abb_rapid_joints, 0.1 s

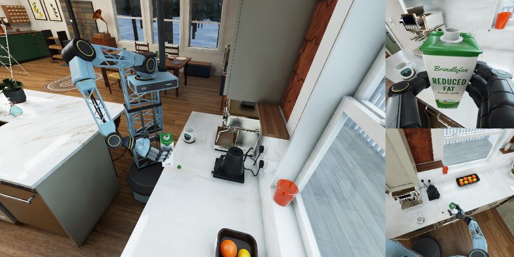R joints 60 69 36 97 36 56 -40, 689 -122 240, 25 90 -35, 93 -33 -17, 62, tips 0 -45 175, 30 40 178, 0 41 178, -30 41 178. Torso joints 822. Camera 1398 -421 897, -69 46 -56, 53 85 4
MoveAbsJ [59.9,69.3,36.0,96.7,35.5,56.3,-39.7], vmax, fine, tool0;
g_MoveTo 62.0;
Set_thumb [0.0,-44.8,175.4];
Set_index [30.3,40.3,177.7];
Set_middle [0.0,40.6,177.7];
Set_ring [-30.3,40.9,177.9];
Set_torso [822.0];

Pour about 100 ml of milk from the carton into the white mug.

MoveAbsJ [59.7,71.6,35.8,91.1,36.9,55.7,-39.8], vmax, fine, tool0;
g_MoveTo 47.1;
Set_thumb [0.0,-20.9,169.9];
Set_index [30.3,26.2,174.9];
Set_middle [0.0,25.4,174.8];
Set_ring [-30.3,25.6,175.0];
